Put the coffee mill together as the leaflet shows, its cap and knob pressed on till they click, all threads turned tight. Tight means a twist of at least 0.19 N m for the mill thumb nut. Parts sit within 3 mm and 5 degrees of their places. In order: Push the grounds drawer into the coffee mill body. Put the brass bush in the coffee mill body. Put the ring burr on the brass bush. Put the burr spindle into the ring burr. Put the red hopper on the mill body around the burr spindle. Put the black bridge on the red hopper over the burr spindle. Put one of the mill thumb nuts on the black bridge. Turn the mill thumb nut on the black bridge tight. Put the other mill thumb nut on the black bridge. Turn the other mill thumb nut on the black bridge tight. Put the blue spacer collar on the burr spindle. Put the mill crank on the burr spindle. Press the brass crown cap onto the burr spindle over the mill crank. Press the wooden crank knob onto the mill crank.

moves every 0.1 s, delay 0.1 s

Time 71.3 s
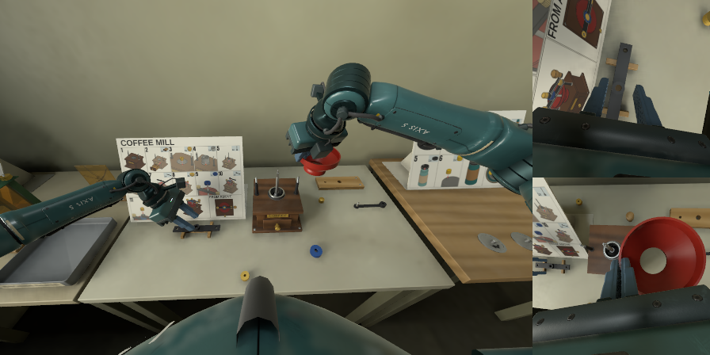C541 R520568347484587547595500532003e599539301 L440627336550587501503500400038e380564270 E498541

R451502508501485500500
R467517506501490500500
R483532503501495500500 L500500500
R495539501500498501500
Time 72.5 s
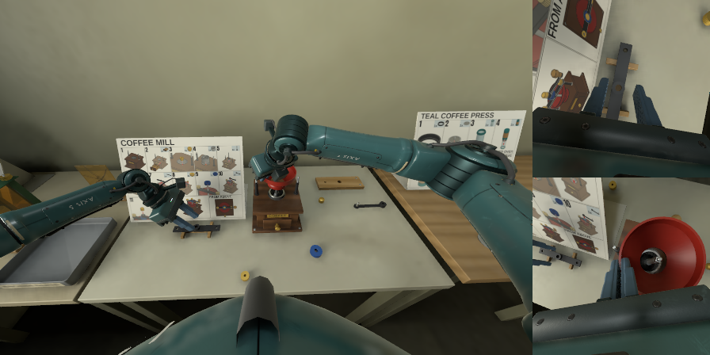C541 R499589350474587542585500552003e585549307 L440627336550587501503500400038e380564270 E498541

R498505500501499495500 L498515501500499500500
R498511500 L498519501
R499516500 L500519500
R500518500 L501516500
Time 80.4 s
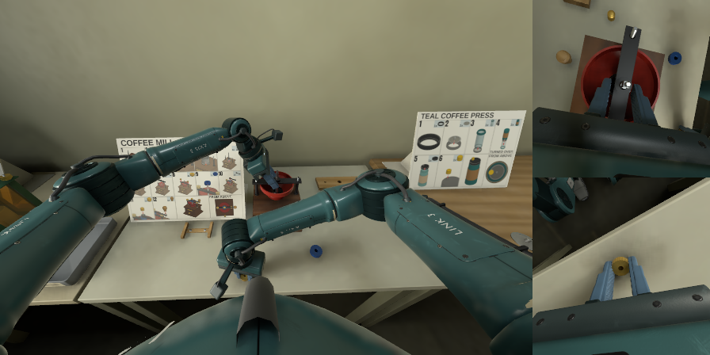C541 R486640299500600500403500523022e557564309 L508600357550587502503500400031e426557305 E498541

R500472500 L500472500
R500460500 L500462500
R500452500 L493463497500495500500
R500450500 L480476491500487500500
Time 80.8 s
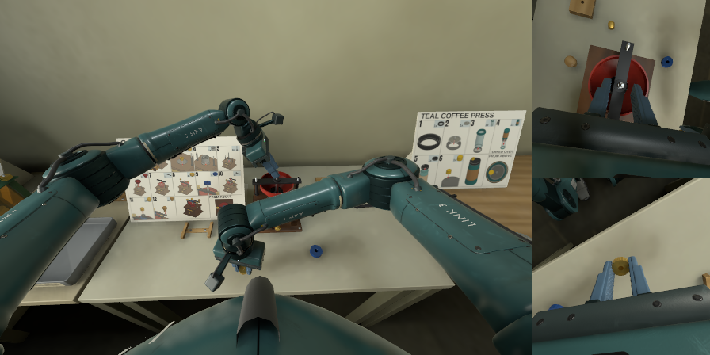C541 R485625299500600501403499523022e558558311 L508586356550586502504500400031e425552306 E498541

R500450500 L467490487500480500500
R500449500 L458501485500476501500
R500449500 L455508483499474501500
R500449501 L455510481499473500500
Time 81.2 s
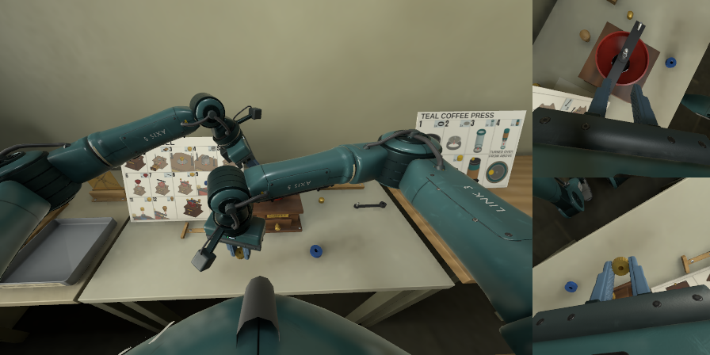C541 R486602299499600500403499523022e560546312 L492583351546587518536501407031e409549300 E498541

R500449500 L454509481499473500500
R500449500 L454510482499473500500
R500449502 L453510482499473500500
R500450503500501499500 L453509481499473501500
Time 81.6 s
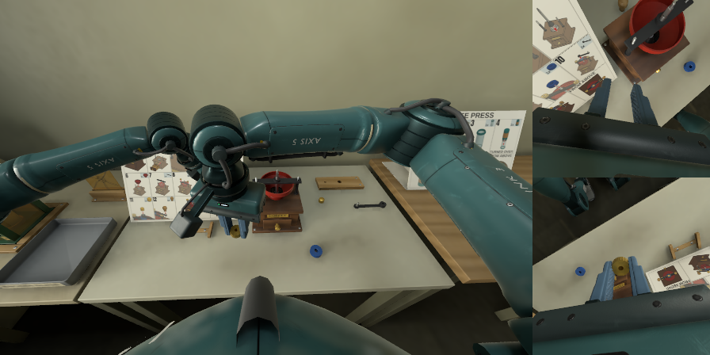C541 R486579299499600500403499522022e559534312 L472588342535587535571500430031e390549287 E498541

R501457512500498499500e500468494 L454509481498473501500
R503468528500493499500e505470493 L454510481498472500500
R504486540500490500500 L454510481499473500500
R504505545500488500500 L456509482499475500500
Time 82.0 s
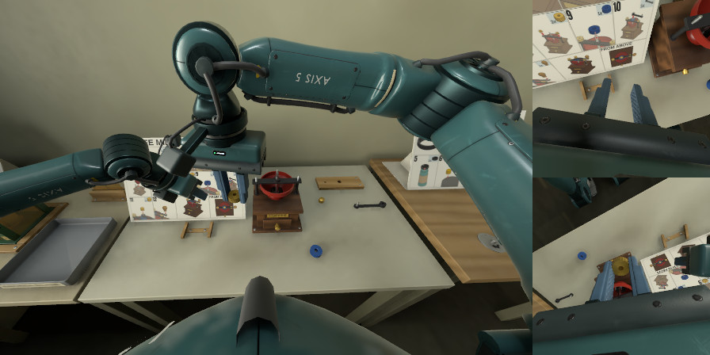C541 R487562310500600500401500514022e560520310 L448592333515588546595500470031e376549269 E498541

R505518547500488500500 L463507485499479501500
R505522547500488500500 L474505489499485501500
R505523548501488500500 L484503493499491500500
R505523547501488500500
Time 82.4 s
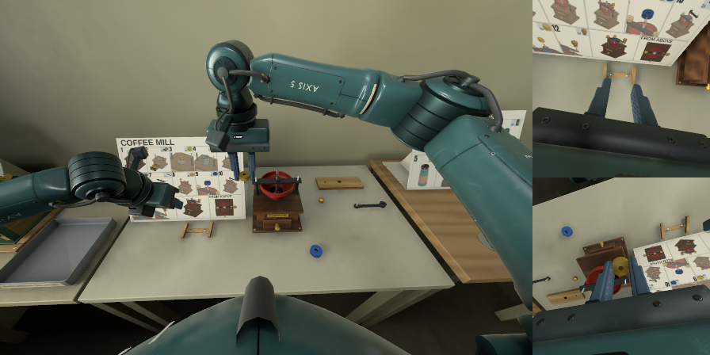C541 R489569329500600499400500497022e561526311 L436594327503588547600500493031e372549261 E498541

R504523546501488500500 L499501500500499500500
R504523547501488500500
R504524545501489500500
R503526539501490500500
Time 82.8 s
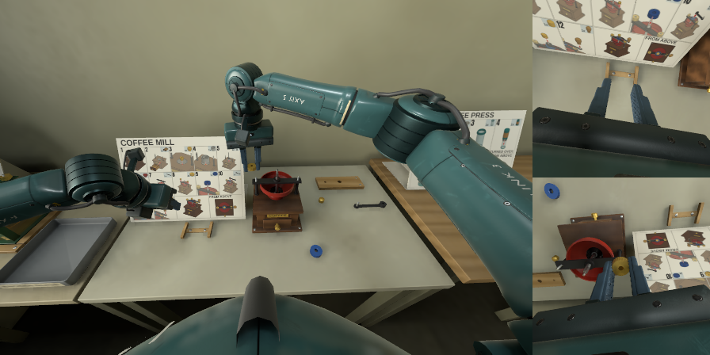C541 R491579349500600499402500479022e557532312 L435595327503588547600500495031e372549260 E498541

R502526527501493500500
R501524513501497500500
R500517504
R499507501
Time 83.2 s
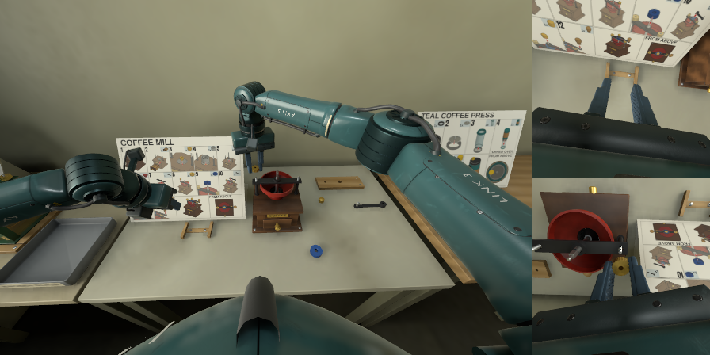C541 R492590359500600500404500471022e551537312 L435595327503588547600500495031e372548260 E498541

hold
R500500499
hold
R500500500
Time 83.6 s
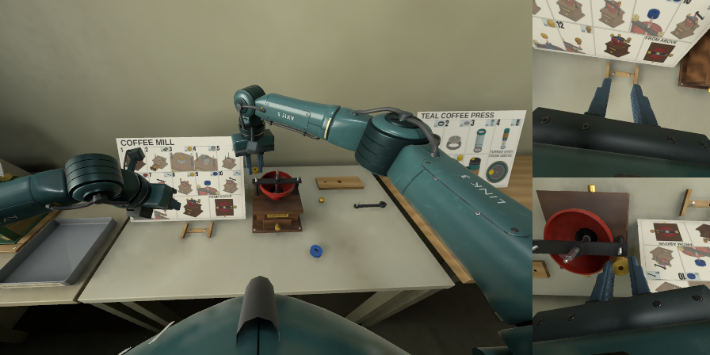C541 R492591359500600500404500471022e551538312 L435594327503588547600500495031e372549260 E498541

R500501497
R501502492499499501500
R503502492
R502500496
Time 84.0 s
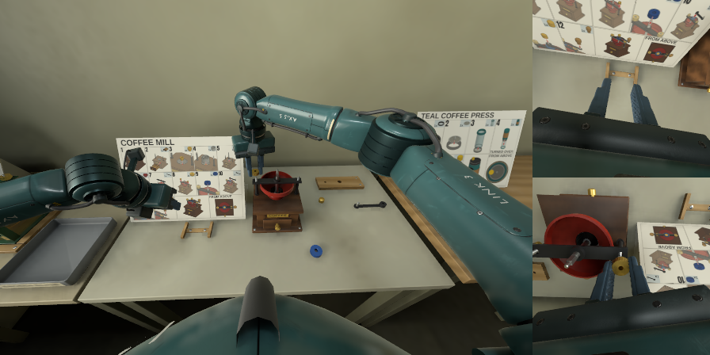C541 R493592357499600500404499471022e554539312 L435594327503588547600500494031e372549260 E498541

R500501499
R500504500
R500507500
R500507500
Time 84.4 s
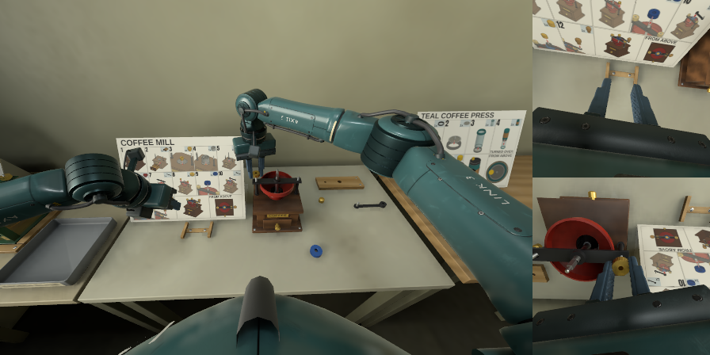C541 R493593356499600499404499471022e554539312 L435595327503588547600500495031e372549260 E498541

R500506500
hold
hold
hold
